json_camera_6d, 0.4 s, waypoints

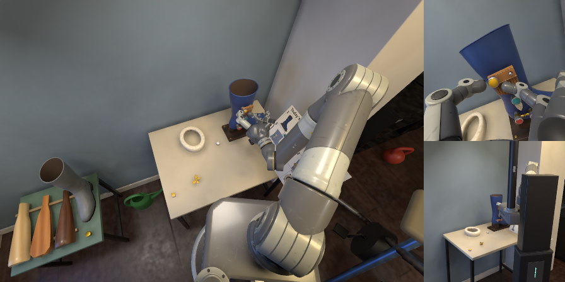R 165 -140 932, -36 -80 48, 80 -1 59, 28, tips 0 -27 158, 30 124 158, 0 24 160, -30 125 157. Base. Head 5 59. Camera 1006, 0 -52 -86
{"arm": {"position": [0.165, -0.140, 0.932], "rotation": [0.470, -0.601, -0.646, 0.804, -0.010, 0.594], "gripper": 0.028, "thumb": [0.000, -0.027, 0.158], "index": [0.030, 0.124, 0.158], "middle": [0.000, 0.024, 0.160], "ring": [-0.030, 0.125, 0.157]}, "base": [0.000, 0.000, 0.000], "head": [0.087, 1.028]}

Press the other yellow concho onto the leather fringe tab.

{"arm": {"position": [0.167, -0.135, 0.929], "rotation": [0.464, -0.601, -0.651, 0.812, -0.007, 0.584], "gripper": 0.028, "thumb": [0.000, -0.027, 0.158], "index": [0.030, 0.124, 0.157], "middle": [0.000, 0.024, 0.160], "ring": [-0.030, 0.126, 0.156]}, "base": [0.000, 0.000, 0.000], "head": [0.087, 1.027]}
